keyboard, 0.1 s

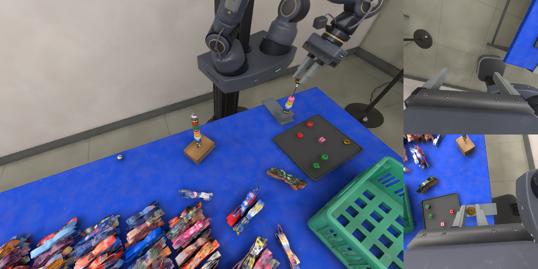R 295 402 513, -47 86 -17, -34 0 94, 22. L 746 284 782, 0 100 0, -86 0 -51, 110. Base. Camera 607, -6 80 59, 100 8 0

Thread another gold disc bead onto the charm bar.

R> f3 x3
